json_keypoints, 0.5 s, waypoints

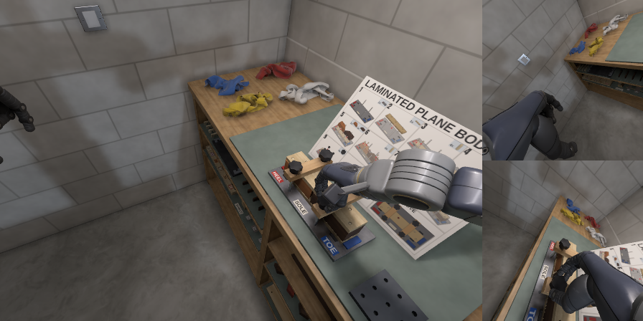R 418 -202 143, 0 0 -100, 97 23 0, 25, tips 23 26 124, 23 67 125, 6 66 125, -9 41 57, -21 40 52. L 402 382 342, 0 0 -100, -100 0 0, 44, tips 15 -6 124, 15 -87 125, 6 -44 74, -10 -40 66, -21 -39 59. Base. Head 0 46. Camera 113 0 592, 69 0 -72, 0 -100 0
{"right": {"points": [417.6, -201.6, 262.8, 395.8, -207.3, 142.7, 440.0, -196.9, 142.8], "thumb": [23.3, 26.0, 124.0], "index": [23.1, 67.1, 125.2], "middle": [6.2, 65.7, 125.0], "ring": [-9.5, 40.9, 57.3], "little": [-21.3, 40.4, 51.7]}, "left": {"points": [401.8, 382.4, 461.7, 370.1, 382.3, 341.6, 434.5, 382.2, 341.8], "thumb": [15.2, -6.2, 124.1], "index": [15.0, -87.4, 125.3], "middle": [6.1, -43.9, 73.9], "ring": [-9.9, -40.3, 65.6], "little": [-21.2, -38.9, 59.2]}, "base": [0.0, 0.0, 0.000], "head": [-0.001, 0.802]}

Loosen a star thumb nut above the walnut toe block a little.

{"right": {"points": [419.0, -200.4, 263.2, 404.7, -207.0, 143.3, 431.8, -194.9, 143.1], "thumb": [14.8, 71.6, 99.1], "index": [20.3, 41.6, 115.2], "middle": [5.1, 43.7, 113.6], "ring": [-9.9, 43.0, 55.7], "little": [-21.2, 41.1, 51.1]}, "left": {"points": [402.7, 382.5, 461.7, 369.9, 382.2, 341.9, 434.4, 382.1, 341.6], "index": [14.9, -87.4, 125.8], "middle": [6.1, -43.9, 74.0], "ring": [-10.0, -40.4, 65.4], "little": [-20.9, -38.9, 59.2]}, "base": [-0.4, 0.0, -0.001], "head": [-0.006, 0.804]}
